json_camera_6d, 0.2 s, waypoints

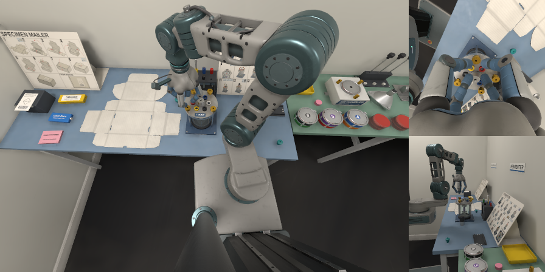R -74 -153 621, 1 40 92, 18 -90 39, 32, tips 0 -26 157, 26 0 157, 0 26 157, -26 0 157. Base. Camera 758, 0 -40 -92
{"arm": {"position": [-0.074, -0.153, 0.621], "rotation": [-0.984, -0.163, 0.078, 0.181, -0.902, 0.392], "gripper": 0.032, "thumb": [0.000, -0.026, 0.157], "index": [0.026, 0.000, 0.157], "middle": [0.000, 0.026, 0.157], "ring": [-0.026, 0.000, 0.157]}, "base": [0.000, 0.000, 0.000]}

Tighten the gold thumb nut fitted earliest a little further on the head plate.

{"arm": {"position": [-0.074, -0.145, 0.630], "rotation": [-0.976, 0.200, -0.080, -0.216, -0.894, 0.393], "gripper": 0.032, "thumb": [0.000, -0.026, 0.157], "index": [0.026, 0.000, 0.157], "middle": [0.000, 0.025, 0.157], "ring": [-0.026, 0.000, 0.157]}, "base": [0.000, 0.000, 0.000]}
